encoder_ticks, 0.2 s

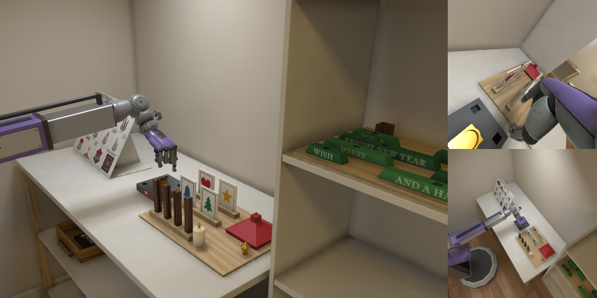R joints -15 95 190 -36 -84 74, 767 80 935, 0 0 -100, 51 -86 0, 27, tips 15 16 122, 15 79 123, 6 36 87, -9 32 78, -18 32 70. Torso joints 578. Base. Camera 371 -1199 1494, 41 84 -35, 90 -43 1
1883,3128,190,1643,1090,2889,27,15,16,122,15,79,123,6,36,87,-9,32,78,-18,32,70,578,0,0,2048

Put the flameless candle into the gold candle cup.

1945,3142,157,1678,1167,2834,30,15,14,122,15,81,123,6,36,87,-9,32,77,-18,33,70,578,0,0,2048
